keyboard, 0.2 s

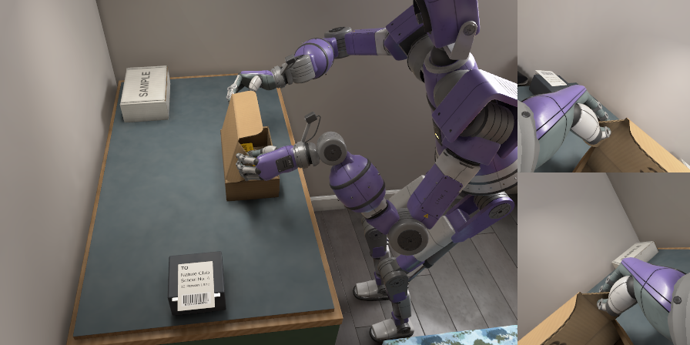R -72 746 1091, -59 38 -72, -79 -6 61, 0, tips 13 38 124, 20 50 125, 4 55 125, -13 61 121. L -40 747 840, -75 38 54, 60 6 80, 0, tips 14 -37 123, 21 -51 125, 4 -53 126, -13 -57 121. Base. Camera 1796, 0 69 72, 100 0 0

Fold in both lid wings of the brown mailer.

R> d7 f2 s8 k1 e9 L> d5 f2 w9 i1 q8 j1 thumb 1 0 -1 index 0 1 0
